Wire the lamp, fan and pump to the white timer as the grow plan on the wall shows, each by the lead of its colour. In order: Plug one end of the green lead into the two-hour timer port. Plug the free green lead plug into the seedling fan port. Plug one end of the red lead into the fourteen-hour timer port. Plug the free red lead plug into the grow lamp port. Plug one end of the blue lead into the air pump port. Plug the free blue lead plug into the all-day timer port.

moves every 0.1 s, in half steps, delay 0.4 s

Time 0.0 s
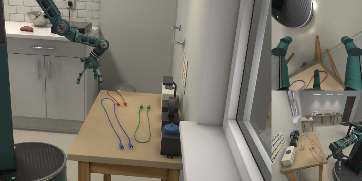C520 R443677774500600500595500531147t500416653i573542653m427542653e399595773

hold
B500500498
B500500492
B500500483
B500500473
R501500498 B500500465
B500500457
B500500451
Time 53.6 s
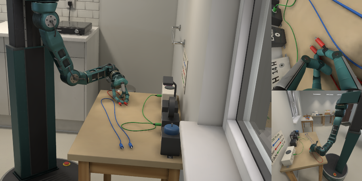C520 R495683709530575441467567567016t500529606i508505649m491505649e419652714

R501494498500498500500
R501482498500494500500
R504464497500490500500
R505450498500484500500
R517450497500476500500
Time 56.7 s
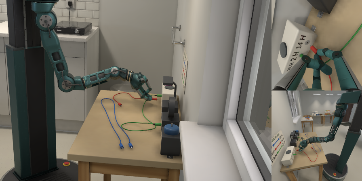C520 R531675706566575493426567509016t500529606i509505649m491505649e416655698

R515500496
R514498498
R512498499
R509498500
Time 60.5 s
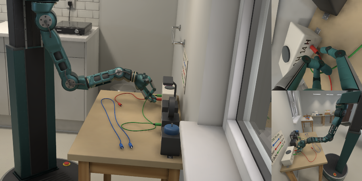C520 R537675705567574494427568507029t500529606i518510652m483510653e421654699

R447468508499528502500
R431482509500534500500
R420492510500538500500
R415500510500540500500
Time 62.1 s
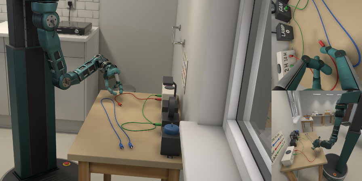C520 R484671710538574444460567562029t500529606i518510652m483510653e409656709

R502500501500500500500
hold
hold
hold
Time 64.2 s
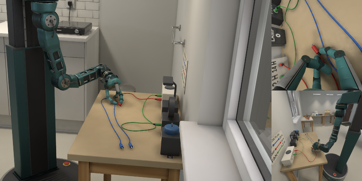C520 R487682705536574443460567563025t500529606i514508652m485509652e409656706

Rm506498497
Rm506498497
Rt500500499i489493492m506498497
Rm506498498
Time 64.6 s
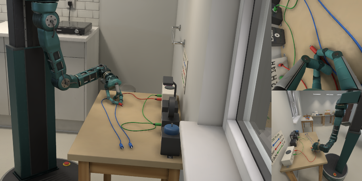C520 R487683704536574444460567563016t500529607i508504648m491505650e409656706

Ri489493493m505498499
hold
hold
R500494500500496500500
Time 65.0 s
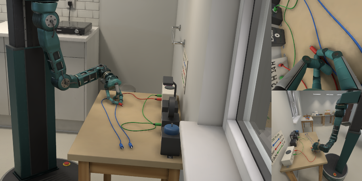C520 R487683704536574444460567563016t500529606i507504648m491505650e409656706

R501480498501494498500
R503458495502490496500t500500501
R509444486504484495500m507496496
R522446468505476494500
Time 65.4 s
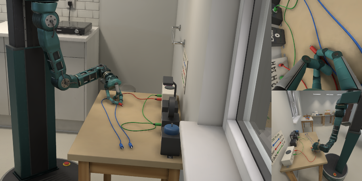C520 R487683704537574444460567562015t500529605i506504648m490506651e408656706

R535460450509470491500t500500499
R542476440509468491500m508495496
R546490438509468491500i491495494
R547498438509470491500
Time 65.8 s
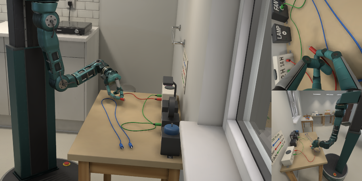C520 R490673701545575451454566559015t500529606i506503648m489506652e404657702

R545500439507472490500
R538500449502476483500
R528500460496480476500
R521502470493484472500
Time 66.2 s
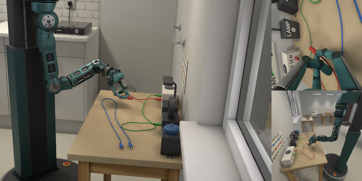C520 R500669689559575469445565553015t500529605i506503648m489506652e398658695

R517502473492486472500
R518502476493486472500
R518502476495486478500
R518500476497486483500
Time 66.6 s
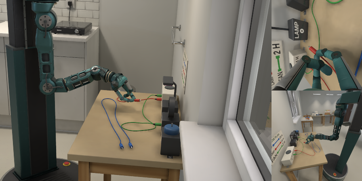C520 R507669680573564478448574544015t500529605i506503648m489506652e392659693

R518500476500486487500
R520500476503486490500
R520500476504488495500
R518502477504488500500
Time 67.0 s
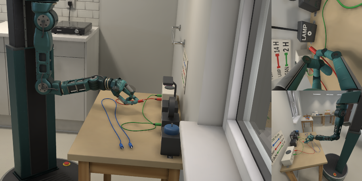C520 R511669675585551484457583536015t500529605i506503648m489506652e389658694

R518500482504488500500
R519498483505488503500
R522502477508488511500
R527508475510486520500
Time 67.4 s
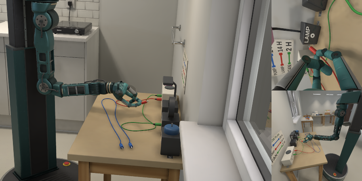C520 R516669670588548494457584534015t500529605i506503648m489506652e393659693

R533516474512484530500
R532518475510488529500
R527518486508490526500
R519516493506492520500
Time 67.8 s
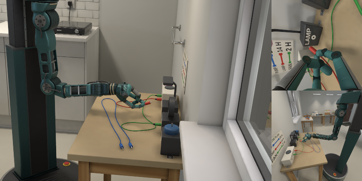C520 R521670666583556507445577533015t500529605i506503648m489506652e400658691

R512510497504496515500
R508506497502498510500
R504502500
hold
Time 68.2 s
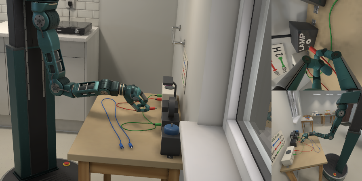C520 R526674663572568515431565533015t500529605i506503648m489506652e412656686

hold
hold
hold
R503500499501500503500
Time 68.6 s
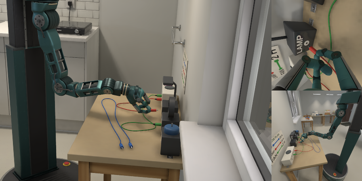C520 R527675663569571516428562533015t500529605i506503648m489506652e415655685

R507500499501500507500
R512498499501498512500
R513498500502498514500
R514498498501500512500
R514498498502500510500
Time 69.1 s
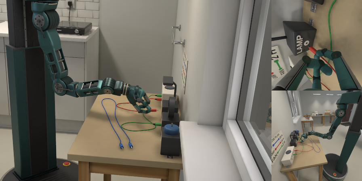C520 R528675663567572517427560533015t500529605i506503648m489506652e416655684

R513498500
R512500499
R512500499
R512498499
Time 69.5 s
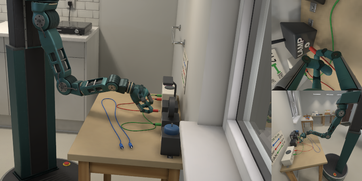C520 R531675663560578518421552533015t500529605i506503648m489506652e422653682

hold
R507498499
hold
hold
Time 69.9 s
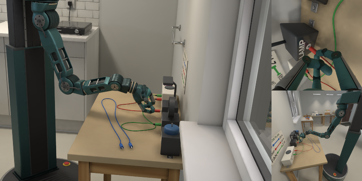C520 R532675663559578518421552533015t500529605i506503648m489506652e424652681

R509496500
R514496498
R518496500
R521494499t500500501
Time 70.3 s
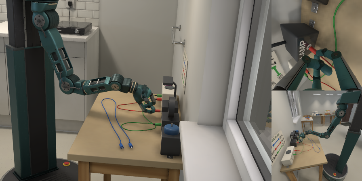C520 R533675663559579518421552533016t500529605i506503648m489506652e424652681

R521496499
R518498500t500500499
R518496500499500497500t500500499
R515498501t500501500
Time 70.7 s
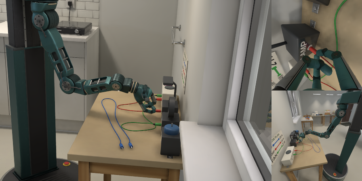C520 R534675662559579518421552533016t500529606i506504648m489506652e426651681

R509500500t500500501
R502500501
R496502503
R494502504
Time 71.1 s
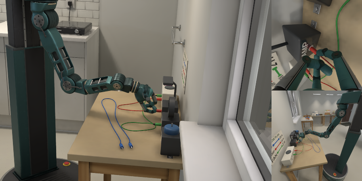C520 R534675662559579518421551533016t500529605i507504648m489506652e427651681

R494502504
R495502502
hold
Rt500500499
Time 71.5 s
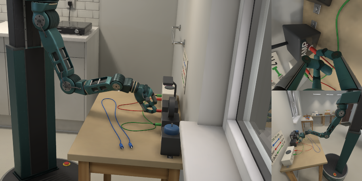C520 R534675663560578518421553533015t500529606i506503648m490506652e425652681

Ri508504501m492504500
Ri511506499m489506499
Rt500500501m489506498
Ri513508501m493504500
Ri506503503m500500501
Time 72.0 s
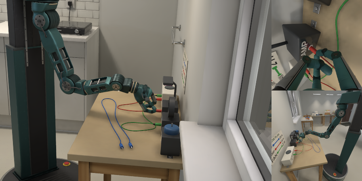C520 R534675663560578518421553533018t500529605i507504648m488507651e425652681

Ri501501504m503498502
Ri498499504
hold
Ri498499501
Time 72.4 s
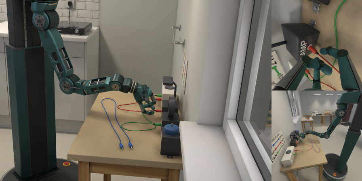C520 R533675663560578518421552533034t500529606i520511648m479512651e424652681

hold
hold
R500498500499500497500
R497494501499502493500
R495490502498504486500
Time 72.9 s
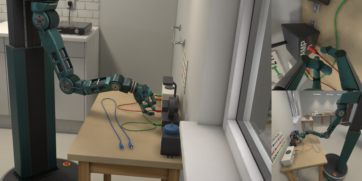C520 R533675663560578518421552533029t500529606i517510652m483510652e424652681

R493484501496504480500
R491480500495506473500
R488476497493508468500
R485476490491512469500
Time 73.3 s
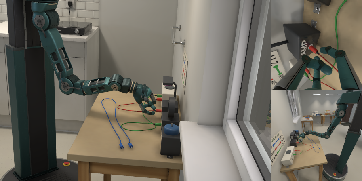C520 R533674663564575517425557533029t500529606i517510652m483510652e422653682

R482476482490518471500
R479482474489522472500
R475488464489524477500
R473496454487528485500
